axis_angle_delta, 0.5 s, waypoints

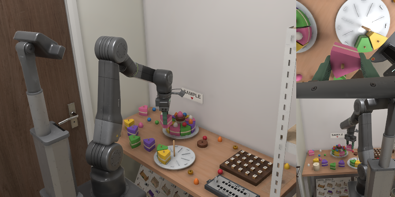R 476 69 188, 0 0 -100, -75 -66 0, 53. Base. Camera -555 -1050 999, 58 70 -41, 75 -66 -7

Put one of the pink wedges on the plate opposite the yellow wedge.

position: 3.1 -7.5 -5.7; rotation: 0.00 0.00 -1.00 34.1; gripper: 4.3
